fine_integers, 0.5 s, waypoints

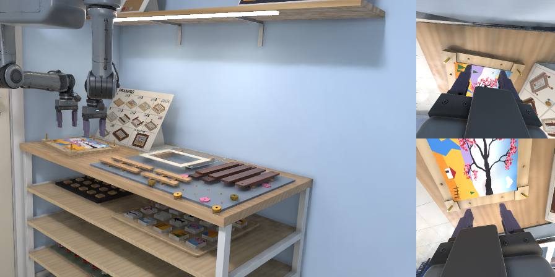R 300 30 85, 1 1 -100, 94 -33 0, 62. L 391 290 85, -1 -4 -100, 94 -33 0, 62. Base. Camera -948 -1145 402, 88 44 -18, 45 -89 6
29998,2950,8485,-25575,-18181,-141,6200,39109,28997,8545,25357,18052,-519,6200,0,0,0

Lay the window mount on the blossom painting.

30003,2941,8480,-25574,-18184,-141,6200,39108,29037,8551,25355,18051,-516,6200,165,-4910,0
